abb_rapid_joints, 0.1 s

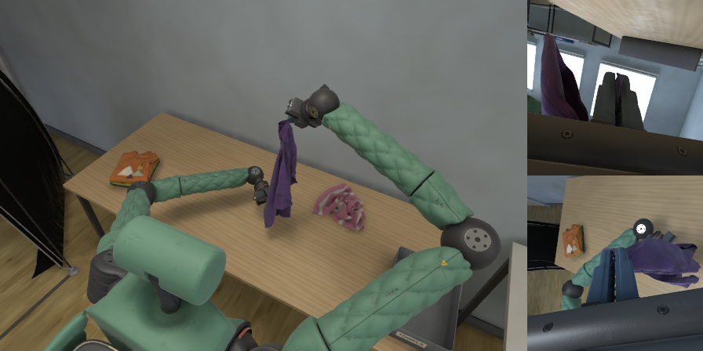R joints 119 35 -89 104 -74 56 56, 754 56 638, 38 62 -69, 41 -78 -48, 4. L joints 61 42 -73 86 141 -74 -90, 759 90 123, -44 -85 -31, 89 -46 0, 3. Torso joints 699. Base. Camera -149 -352 1332, 62 35 -70, 50 -86 1
T_ROB_R: MoveAbsJ [119.2,35.4,-89.0,104.0,-74.1,55.6,56.4], vmax, fine, tool0;
T_ROB_R: g_MoveTo 3.7;
T_ROB_L: MoveAbsJ [61.0,41.6,-73.4,86.2,141.5,-74.0,-90.3], vmax, fine, tool0;
T_ROB_L: g_MoveTo 3.1;
Set_torso [698.9];
Set_base [0.0,0.0,0.0];

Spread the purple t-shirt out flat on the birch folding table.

T_ROB_R: MoveAbsJ [119.4,35.7,-89.3,103.9,-73.5,56.1,58.6], vmax, fine, tool0;
T_ROB_R: g_MoveTo 5.1;
T_ROB_L: MoveAbsJ [62.9,45.4,-74.6,87.8,140.5,-73.5,-89.5], vmax, fine, tool0;
T_ROB_L: g_MoveTo 4.1;
